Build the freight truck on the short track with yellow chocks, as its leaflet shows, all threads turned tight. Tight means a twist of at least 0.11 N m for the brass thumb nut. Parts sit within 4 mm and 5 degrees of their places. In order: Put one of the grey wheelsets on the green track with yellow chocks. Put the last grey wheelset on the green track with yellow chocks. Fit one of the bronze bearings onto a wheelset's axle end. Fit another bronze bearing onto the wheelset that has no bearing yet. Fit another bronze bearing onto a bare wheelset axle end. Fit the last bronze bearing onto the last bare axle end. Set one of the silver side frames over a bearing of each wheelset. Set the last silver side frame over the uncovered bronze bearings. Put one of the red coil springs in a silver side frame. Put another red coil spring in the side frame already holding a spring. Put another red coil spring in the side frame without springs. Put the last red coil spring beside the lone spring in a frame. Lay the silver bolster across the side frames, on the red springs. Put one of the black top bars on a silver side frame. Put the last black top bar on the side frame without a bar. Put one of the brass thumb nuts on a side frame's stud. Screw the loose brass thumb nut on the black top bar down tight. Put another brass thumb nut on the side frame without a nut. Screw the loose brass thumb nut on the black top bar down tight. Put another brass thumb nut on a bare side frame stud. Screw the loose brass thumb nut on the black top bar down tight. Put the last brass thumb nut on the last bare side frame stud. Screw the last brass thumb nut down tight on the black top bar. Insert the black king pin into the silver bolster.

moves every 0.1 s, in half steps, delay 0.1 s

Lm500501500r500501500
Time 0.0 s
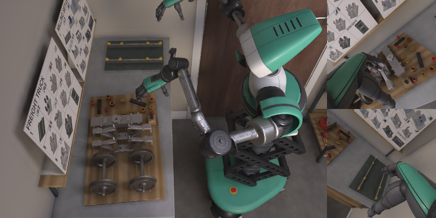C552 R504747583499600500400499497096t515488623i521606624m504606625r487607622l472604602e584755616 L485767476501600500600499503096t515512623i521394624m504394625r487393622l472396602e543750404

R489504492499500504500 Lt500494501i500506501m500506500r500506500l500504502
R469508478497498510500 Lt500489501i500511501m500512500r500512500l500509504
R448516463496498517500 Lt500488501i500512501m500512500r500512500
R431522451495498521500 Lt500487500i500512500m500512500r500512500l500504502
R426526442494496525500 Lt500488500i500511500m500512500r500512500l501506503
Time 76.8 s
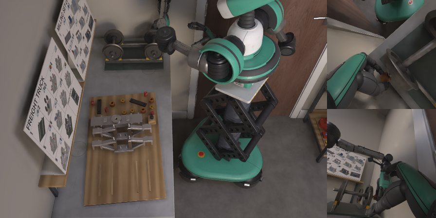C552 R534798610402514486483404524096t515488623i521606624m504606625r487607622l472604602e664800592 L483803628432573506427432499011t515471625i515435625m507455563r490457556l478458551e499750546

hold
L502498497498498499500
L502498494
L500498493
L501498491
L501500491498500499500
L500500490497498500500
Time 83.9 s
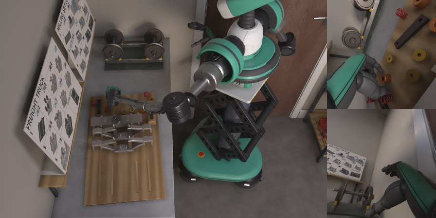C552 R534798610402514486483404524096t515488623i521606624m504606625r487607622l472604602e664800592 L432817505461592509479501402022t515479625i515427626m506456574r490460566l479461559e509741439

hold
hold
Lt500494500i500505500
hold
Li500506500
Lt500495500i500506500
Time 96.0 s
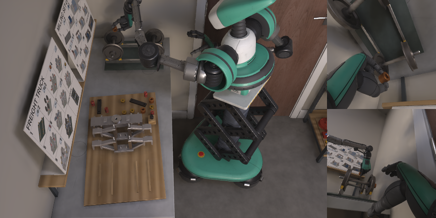C552 R534813610402514486483404524096t515488623i521606624m504606625r487607622l472604602e665811599 L431778607412547498454414476011t515471624i515436625m507455563r490458556l478458550e482753528

L497522581484526523500
L496538568483524524500
L497554557482520522500
L493566541486514517500
L492572529492510511500
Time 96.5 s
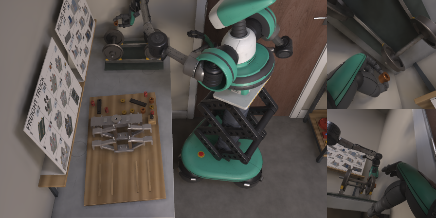C552 R534813610402515486483404524096t515488623i521606624m504606625r487607622l472604602e665811599 L430789625405530510470405498011t514471624i515436625m507455563r490458556l478458550e491756545

L491562516
L490548507
L492534501
L493528500500500500500
L493524500
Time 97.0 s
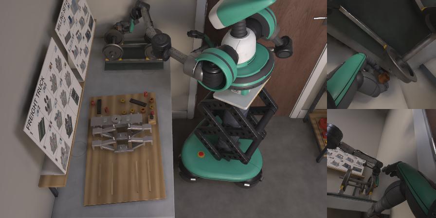C552 R534813610402515486482404524096t515488623i521606624m504606625r487607622l472604602e665811599 L427801628405528512472404500011t515471624i515436625m507455563r490458556l478458550e494762548

L494522498
L496512499
hold
hold
L503500500
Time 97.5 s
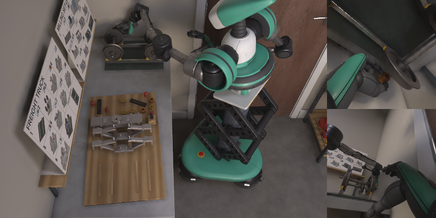C552 R534813610402515486483404524096t515488623i521606624m504606625r487607622l472604602e665811599 L426804628405528512472404500011t515471624i515436625m507455563r490458556l478458550e495764549

hold
hold
hold
L499496494503500500500
L497496490503498500500
L497496490503498500500
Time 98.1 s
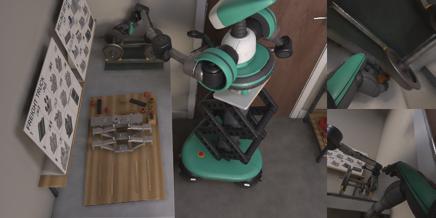C552 R534813610402514486483404524096t515488623i521606624m504606625r487607622l472604602e665811599 L426804627405528512472404499011t515471624i515436625m507455563r490458556l478458550e493764547

L499498492
L500498490502498501500
L500498490
L500498490500498500500
L500498490498496499500
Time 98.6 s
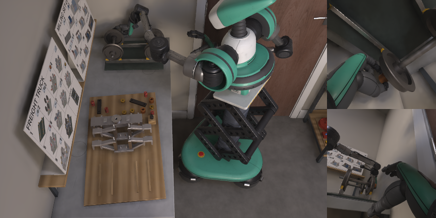C552 R534813610402515486483404524096t515488623i521606624m504606625r487607622l472604602e665811599 L426804625404527511472404497011t515471624i515435625m507455563r490458556l478458550e491764544

L503498490497494500500
L503498490497494500500
L501498488498494499500
L501498488498494499500
L503498490499494502500
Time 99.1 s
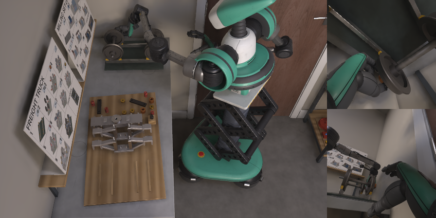C552 R534813610402515486482404524096t515488623i521606624m504606625r487607622l472604602e665811599 L426804621404528505472404497011t514471624i515435625m507455563r490458556l478458550e491764543

L503498490499494502500
L501498491498494499500
hold
hold
hold
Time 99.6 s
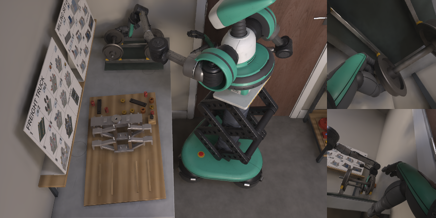C552 R534813610402515486482404524096t515488623i521606624m504606625r487607622l472604602e665811599 L426804620404528501472404497011t514471624i515435625m507455563r490458556l478458550e491764544

Lt502494499i501507499
Lt500499500i500501500
Lt500501500i500499500
Lt500502500i500499500
Lt500502500i500499500
Lt500503500i500498500
Lt501506500i501494499m500501503r500501502l500501502
Lm500501506r500501504l500501503
